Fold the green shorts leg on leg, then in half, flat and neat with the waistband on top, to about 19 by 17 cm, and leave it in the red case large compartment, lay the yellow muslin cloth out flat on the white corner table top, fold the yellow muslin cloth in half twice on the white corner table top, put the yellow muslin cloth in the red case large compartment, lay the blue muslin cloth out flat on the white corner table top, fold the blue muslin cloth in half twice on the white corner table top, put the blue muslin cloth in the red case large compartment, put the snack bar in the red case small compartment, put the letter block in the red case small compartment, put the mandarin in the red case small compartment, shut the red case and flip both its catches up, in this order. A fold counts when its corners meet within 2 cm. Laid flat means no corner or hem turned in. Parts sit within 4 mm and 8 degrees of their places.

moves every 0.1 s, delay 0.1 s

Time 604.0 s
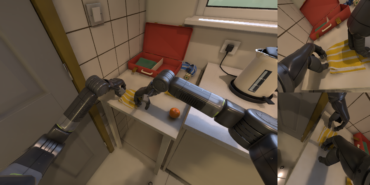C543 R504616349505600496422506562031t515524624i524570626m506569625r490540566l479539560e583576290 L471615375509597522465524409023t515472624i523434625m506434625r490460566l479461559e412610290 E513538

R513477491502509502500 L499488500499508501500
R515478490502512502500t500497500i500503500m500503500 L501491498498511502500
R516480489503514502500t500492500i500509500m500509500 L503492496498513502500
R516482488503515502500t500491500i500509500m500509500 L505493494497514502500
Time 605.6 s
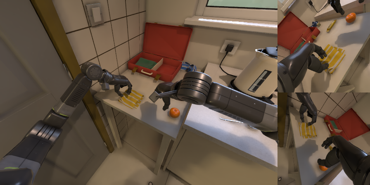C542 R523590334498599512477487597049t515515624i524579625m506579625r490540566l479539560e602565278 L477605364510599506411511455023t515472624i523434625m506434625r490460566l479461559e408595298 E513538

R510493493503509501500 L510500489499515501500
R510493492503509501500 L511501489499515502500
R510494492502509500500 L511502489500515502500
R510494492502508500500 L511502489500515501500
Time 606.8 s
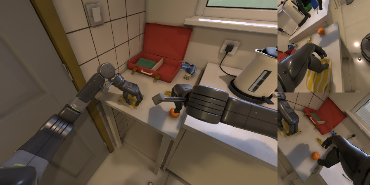C542 R536584327503597523515476596049t515515624i524579625m506579625r490540566l479539560e605564275 L489612352506600500401506514023t515472624i523434625m506434625r490460566l479461559e418594304 E513538

L504504495500504501500
hold
R500499499 L500499499
hold
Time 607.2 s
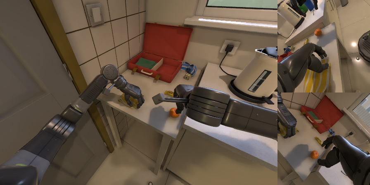C542 R536584326504597524517476596049t515515624i524579625m506579625r490540566l479539560e605564275 L490613351505600499402505517023t515472624i523434625m506434625r490460566l479461559e419594304 E513538

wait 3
L499500500500500501500
L497501501500501502500
L498502501500501502500
L499502501
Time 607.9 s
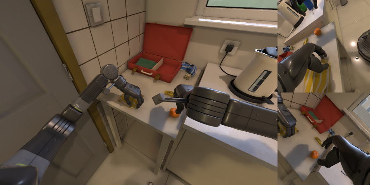C542 R536584326504597524517476596049t515515624i524579625m506579625r490540566l479539560e605564275 L489614351503600499402503518023t515472624i523434625m506434625r490460566l479461559e419594304 E513538

L500503500500500501500
L500503499
L500504499
L500504499
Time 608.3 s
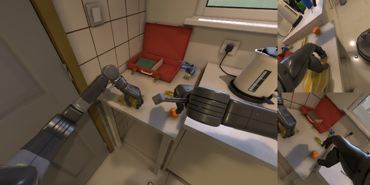C542 R536584326504597524517476596049t515515624i524579625m506579625r490540566l479539560e605564275 L489616351502600499402502518023t515472624i523434625m506434625r490460566l479461559e420594304 E513538

hold
L500499499
hold
hold
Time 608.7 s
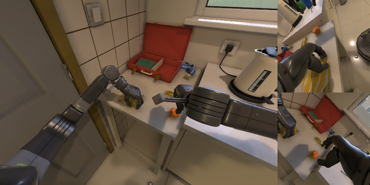C542 R536584326504597524517476596049t515515624i524579625m506579625r490540566l479539560e605564276 L489616352502600499402502518023t515472624i523434625m506434625r490460566l479461559e420594304 E513538

hold
Lt500501501
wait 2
L500500499501499500500
L500501499
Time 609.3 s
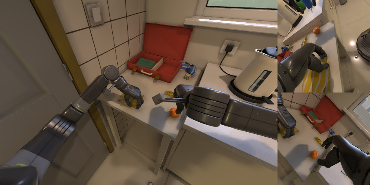C542 R536584326504597524517476596049t515515624i524579625m506579625r490540566l479539560e605564275 L489615352502600499402502517023t515472625i523434625m506434625r490460566l479461559e419594304 E513538

Lt500501500
hold
L500501499
Lt500499500i500501500m500501500
hold
L500501499500499500500m500500501
L501501498500497500500t501494499i500502500m500502500r500500499
L502501498500494500500t500498500i500501500m500501500
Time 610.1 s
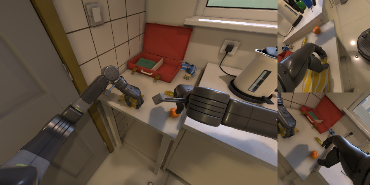C542 R536584326504597524517476596049t515515624i524579625m506579625r490540566l479539560e605564276 L489616352502600500401502516022t515472625i523435625m506435626r490460566l479461559e419595304 E513538

L503501498500493500500t500497500m500502500
L503501498500493499500t501493498i500503499m500504499r500500499l500500499
L502502497500493499500t501496500i500504500m500504500r500500501l500500501
L502501497500493500500t501495499i500502500m500502499r501500500l500501500
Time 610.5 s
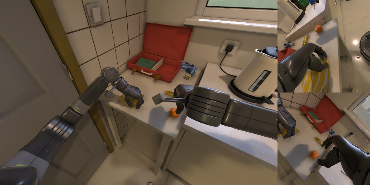C542 R536584326504597524517476596049t515515624i524579625m506579625r490540566l479539560e605564275 L490616351502600501400502507014t515467624i523438625m506438625r490460565l479461559e418596302 E513538

L503501497500493500500t501502501i500499501m500500501r500500501l500500501
L503501497500494500500t501499500i500501500m500501500
Lt502493498i500504499m500504499r500500498l500499498
Lt501500500i500501500m500501500r500500499l500500499
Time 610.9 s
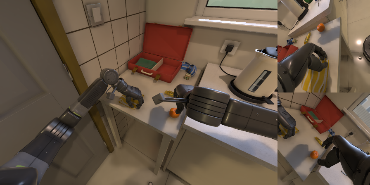C542 R536584326504597524517476596049t515515624i524579625m506579625r490540566l479539560e605564275 L491616351502600501400502498012t514466624i523439625m506440625r490460566l479461560e417597301 E513538

Lt501502501m500499500r500500501
L501501498r500500501l500500501
Lt501504501
hold
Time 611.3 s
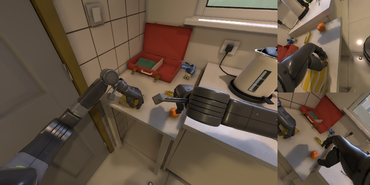C542 R536584326504597524517476596049t515515624i524579625m506579625r490540566l479539560e605564276 L491616351502600501400502498009t514465624i523440626m506440625r490460566l478461559e417597301 E513538

Lt501504502
Lt501504502
Lt501505502
L499502499t502505501
hold
Lt502506501
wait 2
Lt501506501
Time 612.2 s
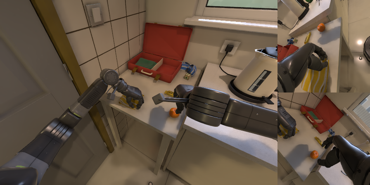C542 R536584326504597524517476596049t515515624i524579625m506579625r490540566l479539560e605564276 L491616351502600501400502498012t515467624i523440626m506440625r490460566l478461559e417597301 E513538

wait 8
L499500499
L499497499
L500492499
L500488499
L500487500500495499500t499498500
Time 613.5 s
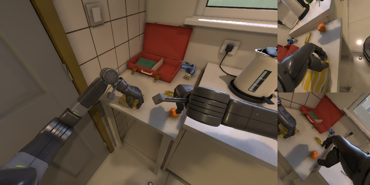C542 R536584326504597524517476596049t515515624i524579625m506579625r490540566l479539560e605564275 L491613351502600501400502498016t516471625i523440626m506440625r490460566l478461559e417596302 E513538

L499488502499489499500t499496499
L498488505500485499500
L497489508500484498500t500499500i500498500m500498501
L497491510500485498500t500506500i500493500m500492501
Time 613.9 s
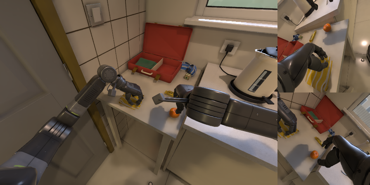C542 R536584326504597524517476596049t515515624i524579625m506579625r490540566l479539560e605564275 L490609353504600501403504477015t515468625i523438626m506439625r490460566l478461559e416596302 E513538

L497492511500485499500t500512500i500488500m500487500
L498493511500485499500t500511500i500489500m500489500
L498495510500485499500
L498496509500485500500
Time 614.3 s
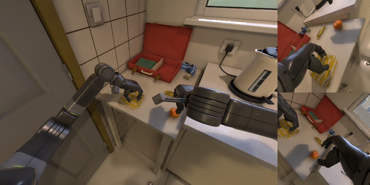C542 R536584326504597524517476596049t515515624i524579625m506579625r490540566l479539560e605564275 L489607358505600501409505460038t515479625i523427626m506427626r490460566l478461559e415595301 E513538

L498496510500485500500
L499496510500485500500
L499497510501485500500
L499497510501484500500
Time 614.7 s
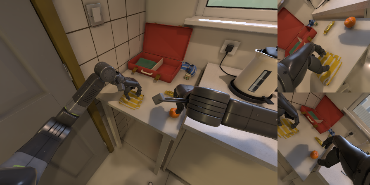C542 R536584326504597524517476596049t515515624i524579625m506579625r490540566l479539560e605564275 L488606362505600502419505441039t515480625i523426626m506426626r490460566l478461559e416595302 E513538

L498497510500484501500
L498498510500486501500
L499498510500487500500
L500498508501489500500
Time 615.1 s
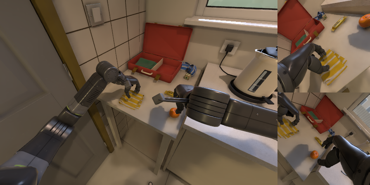C542 R536584326504597524517476596049t515515624i524579625m506579625r490540566l479539560e605564275 L488605367504600503433505426039t515480625i523426626m506426626r490460566l478461559e418595303 E513538

L500498506501491500500
L500499503500495500500
hold
hold
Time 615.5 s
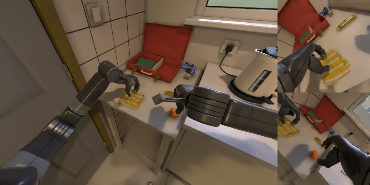C542 R536584326504597524517476596049t515515624i524579625m506579625r490540566l479539560e605564275 L488605368504600503439505421039t515480625i523426626m506426626r490460566l478461559e419595303 E513538

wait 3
L499499499
hold
hold
L500499499
hold
hold
L498499499500502500500t500494500i500505500m500505500
L497498499501505500500t500493500m500506500
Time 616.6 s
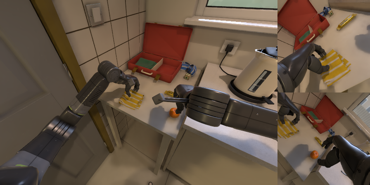C542 R536584326504597524517476596049t515515624i524579625m506579625r490540566l479539560e605564275 L487605368504600503439505421039t515480625i523426626m506426626r490460566l478461559e419595303 E513538

L495497499501508500500t500494500i500506500m500506500
L494497498500511500500t500494500i500506500m500506500
L492497498500513500500t500495500i500506500m500506500
L491498498500514500500t500495500i500506500m500506500
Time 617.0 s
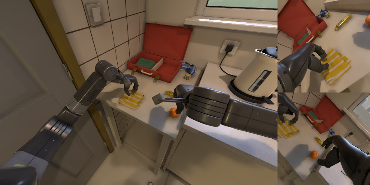C542 R536584326504597524517476596049t515515624i524579625m506579625r490540566l479539560e605564275 L485605368504600503430505429022t515472625i524434626m506435626r490460566l478461559e416594303 E513538

L491498498500514500500t500495500i500506500m500506500
L492498498500514500500t500495500i500506500m500506500
L492498498500514500500t500494500i500505500
L492498498500515500500t500494498i500503499m500503498
